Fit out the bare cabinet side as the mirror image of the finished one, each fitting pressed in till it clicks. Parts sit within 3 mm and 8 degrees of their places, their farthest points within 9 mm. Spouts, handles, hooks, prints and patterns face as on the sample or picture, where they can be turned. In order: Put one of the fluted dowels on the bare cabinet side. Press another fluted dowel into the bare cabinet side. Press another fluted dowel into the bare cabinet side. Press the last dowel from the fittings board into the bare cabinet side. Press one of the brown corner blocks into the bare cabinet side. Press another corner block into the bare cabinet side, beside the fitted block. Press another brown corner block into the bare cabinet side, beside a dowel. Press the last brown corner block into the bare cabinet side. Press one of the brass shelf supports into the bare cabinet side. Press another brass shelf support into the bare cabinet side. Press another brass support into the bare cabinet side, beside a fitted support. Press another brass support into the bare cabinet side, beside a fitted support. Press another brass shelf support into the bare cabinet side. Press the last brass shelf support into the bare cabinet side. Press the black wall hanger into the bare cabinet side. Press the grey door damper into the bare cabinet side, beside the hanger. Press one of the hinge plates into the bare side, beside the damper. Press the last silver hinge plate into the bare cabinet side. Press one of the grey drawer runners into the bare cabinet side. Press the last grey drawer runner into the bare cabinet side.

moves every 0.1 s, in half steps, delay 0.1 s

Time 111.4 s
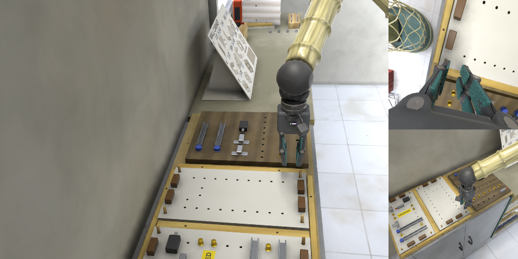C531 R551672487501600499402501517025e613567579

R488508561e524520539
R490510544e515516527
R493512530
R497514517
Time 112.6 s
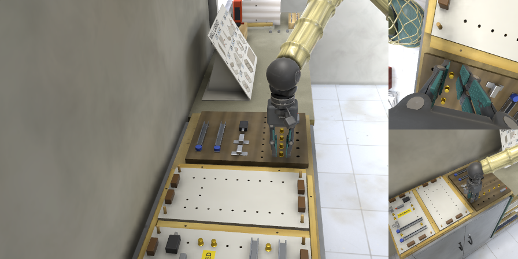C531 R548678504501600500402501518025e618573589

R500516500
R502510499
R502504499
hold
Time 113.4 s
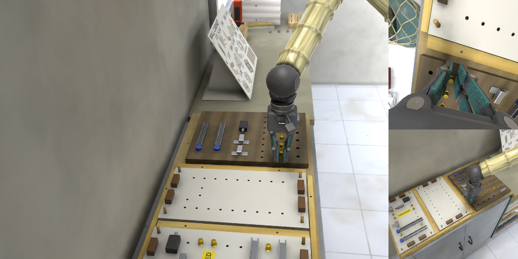C531 R548682504501600500402501518010e616574589

R502498499
R500484500e506500505
R500468500e512496506
R496458495e510490500
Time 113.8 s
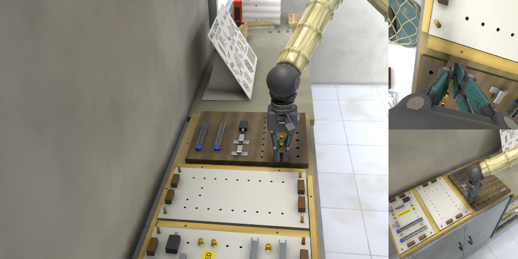C531 R548681504501600499402501518010e617574589

R491458487
R474466475
R459478461
R441488444
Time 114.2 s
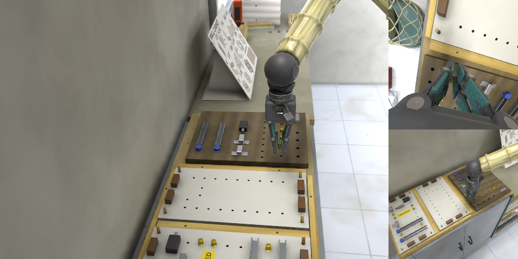C531 R545672501501600499402501518010e617571587

R432494431e436498433
R428498429e433504430
R428500429e438506429
R428500429e439508428
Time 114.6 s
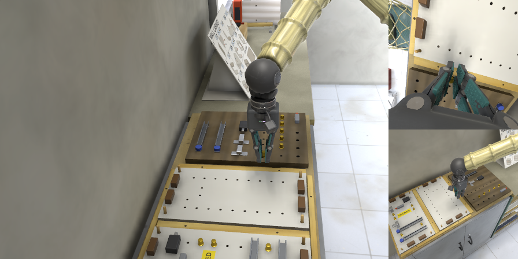C531 R531671488502600500402502518010e604570572

R427500427e441512427
R426500430e445516426
R426500430e447520425
R428502429e449522424
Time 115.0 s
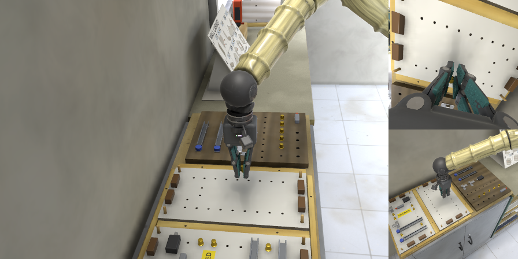C531 R515671472502600500402502518010e591573556

R429506431e450526425
R437512437
R445516449
R458522464
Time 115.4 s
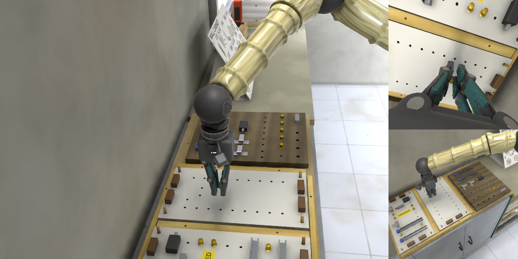C531 R499672457502600500402502518010e579579539

R471526474
R485524486
R494520495
R497512500
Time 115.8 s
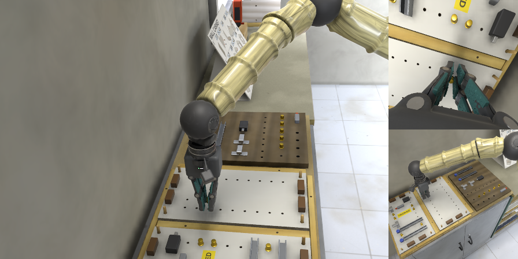C531 R493677451501600500402501518010e574583531

R500504500
hold
hold
hold
hold
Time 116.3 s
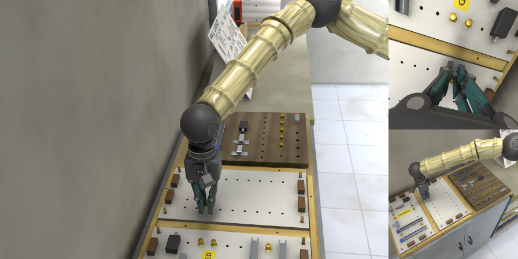C531 R492679451501600500402501518010e574584531

R500502500500498500500
R500506500
R500508500
R499508498
R499508498
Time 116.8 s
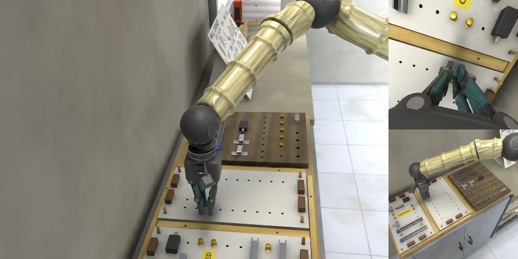C531 R492680451501600500402501518010e574584531

R500510500
R500516500e495514506
R500524500e494516505
R500530500
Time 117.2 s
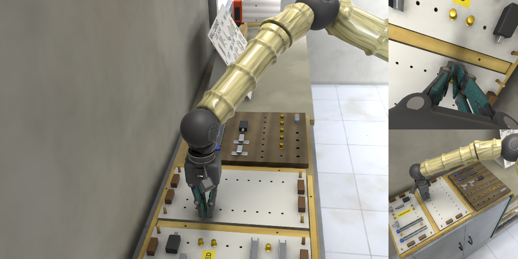C531 R492682451501600500402501518010e573586531

R500542500
R500546500
R500542500
R500524500
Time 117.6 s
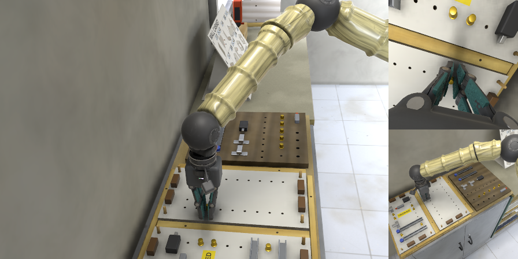C531 R492683451500600501402500518010e572586530

R500508500
R500500500
R500494500
R500492500
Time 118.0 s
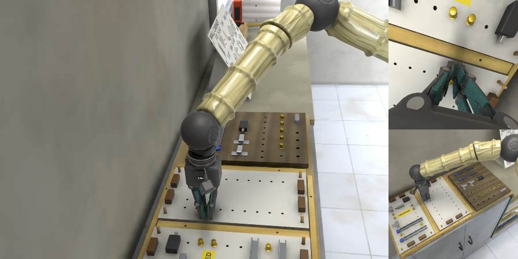C531 R492683451501600500402501518010e573586530

hold
hold
hold
hold
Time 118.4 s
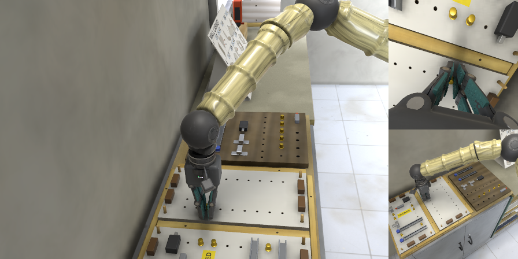C531 R492683451501600499402501518010e573586531

R502496499500500500510
R502496499500500500509
hold
hold
R500500500
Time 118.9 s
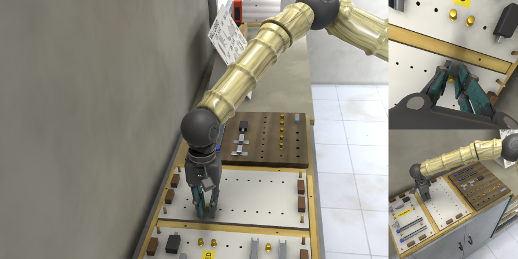C531 R492682451501600499402501518019e573585531

R500486500
R500470500e505492504
R505462504e509488508
R511462512500500500505e513482515
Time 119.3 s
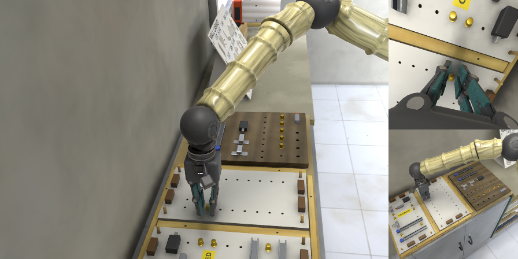C531 R492679451501600499402501518019e574584531

R523468525e521476529
R537478540e527474547
R550488558e536474563
R561494569e543474575
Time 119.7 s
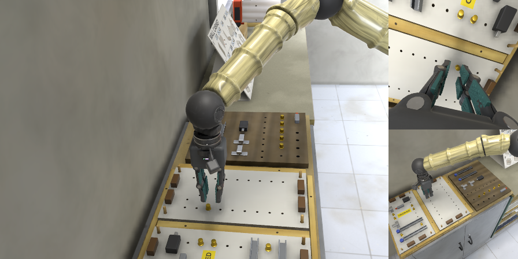C531 R497673456501600499402501518024e578579538

R567498575e548478579
R567498575e550480578
R566500573502500499500e551484576
R566500573e553486575
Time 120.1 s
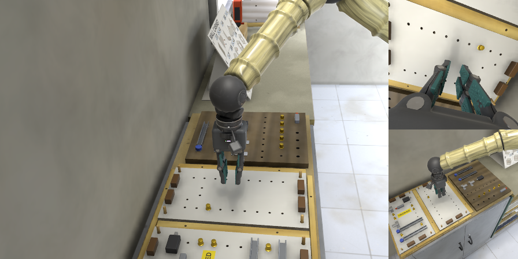C531 R511672472500600499402500518024e589574555

R567500575e555490574
R567500575e559494573
R566500573e561498572
R566500573e563502573
